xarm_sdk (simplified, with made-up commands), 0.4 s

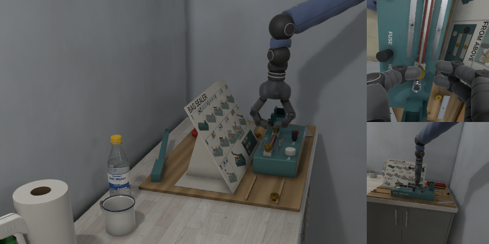R 724 -327 114, 6 2 -100, 93 36 6, 22, tips 0 -23 159, 15 22 160, -15 22 160. Base. Camera 118 1112 657, 54 -78 -32, -83 -56 -3
arm.set_servo_cartesian([724.1, -326.8, 114.1, 176.4, 0.1, 111.3])
arm.set_gripper_position(125)
arm.move_thumb(0.0, -23.2, 158.7)
arm.move_index(15.2, 21.8, 160.4)
arm.move_middle(-15.2, 21.5, 159.9)
base.move(0.0, 0.0, 0.0)

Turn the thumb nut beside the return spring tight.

arm.set_servo_cartesian([742.1, -339.1, 109.8, 176.2, 0.0, 111.2])
arm.set_gripper_position(145)
arm.move_thumb(0.0, -27.3, 161.5)
arm.move_index(15.2, 22.1, 160.3)
arm.move_middle(-15.2, 21.6, 159.8)
base.move(-0.1, 0.1, 0.0)
